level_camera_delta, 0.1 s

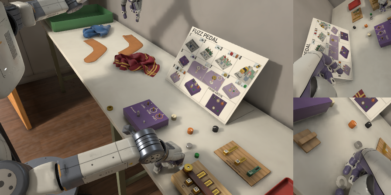R 72 631 461, 0 100 0, 71 0 70, 16, tips 17 24 106, 17 68 107, 6 43 74, -10 40 66, -21 39 60. L -67 304 1030, 0 100 0, -79 0 62, 38, tips 15 -11 124, 15 -83 126, 7 -44 74, -10 -40 66, -21 -39 60. Base. Camera 627, 1 60 80, 100 -1 0

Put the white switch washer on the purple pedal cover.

R500500500500500500497t500501500i500495500m500500501r500500500l500500501 L500500500500500500499t500499501i500500500m500500500l501500499 B500500500
